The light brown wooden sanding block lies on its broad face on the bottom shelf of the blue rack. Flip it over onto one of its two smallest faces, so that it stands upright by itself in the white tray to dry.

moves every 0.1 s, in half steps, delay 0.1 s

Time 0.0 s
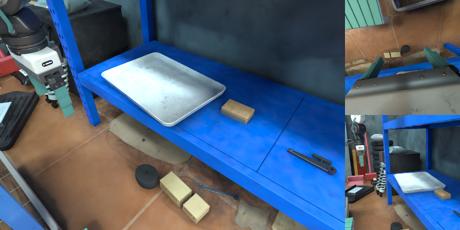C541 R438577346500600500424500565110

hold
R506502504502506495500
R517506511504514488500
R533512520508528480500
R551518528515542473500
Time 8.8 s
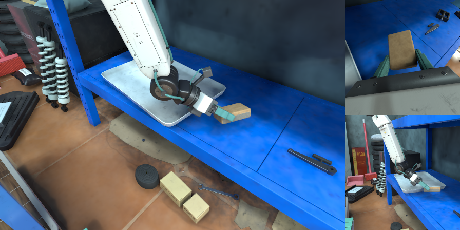C541 R547615380585553505529461413066

R462470529448448481500
R462472529447450484500
R461474527446450486500
R460472525446450486500
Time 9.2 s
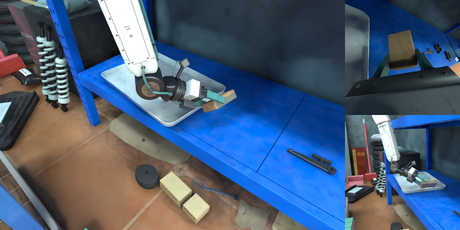C541 R538608386587546518549427452066

R460476524446450486500
R460480524444450487500
R458482524444450487500
R458484524446450486500
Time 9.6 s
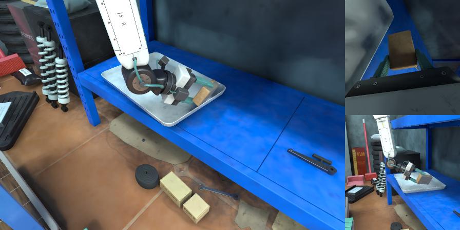C541 R529603392582548531549413507066

R458486524447448484500
R456488525447448484500
R456490525447448484500
R456492525449448483500
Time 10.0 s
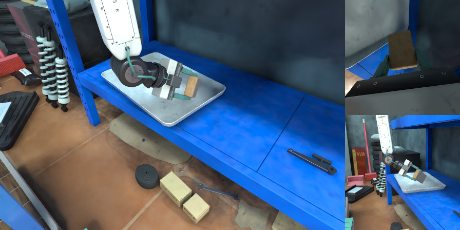C541 R519601397574553541525422557066

R455492523449446483500
R457492522449446483500
R456496521449446483500
R456502519449446485500
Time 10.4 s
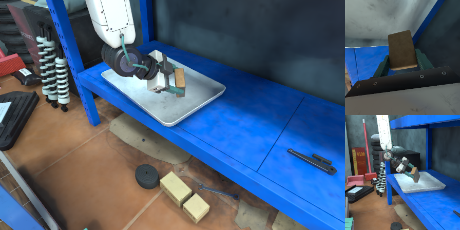C541 R509599402564562546486450586066

R458506518449446485500
R459512517450448487500
R461516517453450490500
R472520510466462494500
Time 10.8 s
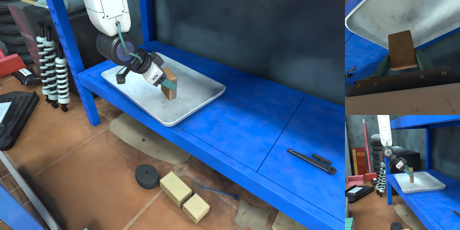C541 R500601406553573544447487584066

R483520506480476497500
R490514502491488499500
hold
hold
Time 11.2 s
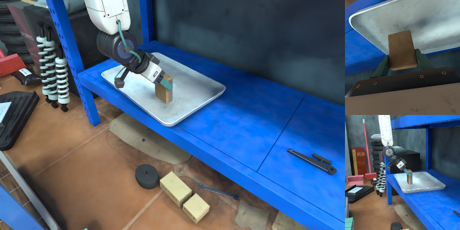C541 R496605407547578542434500575066

hold
R502514499501502497500
R500530500
R500536500503500497500
R500534500
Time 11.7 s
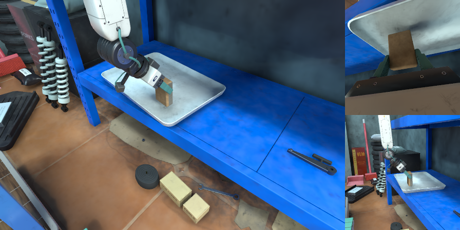C541 R497609407548577542434500575066

R500526500
R500516500
R500508500
hold
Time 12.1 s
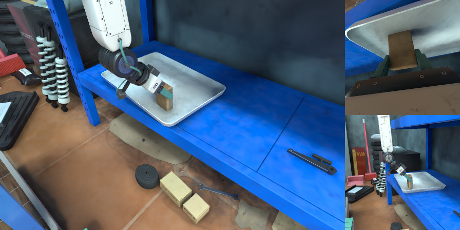C541 R497614407549576543434500575066

hold
R499504498500500500540
R499504498500500500540
R498504501501500502540
R498504501501500502540
R500502500500500500534
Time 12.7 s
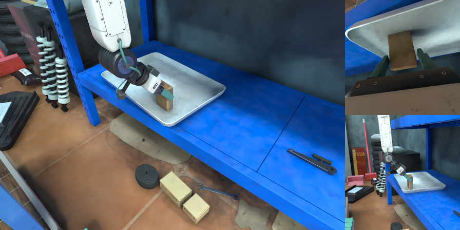C541 R497614407549576543434500575091

hold
R496490495
R488476490
R478456481
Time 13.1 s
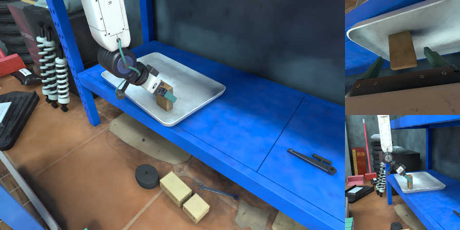C541 R496613406549576543434500575110

R465436470
R459422464
R457418465
R463430469
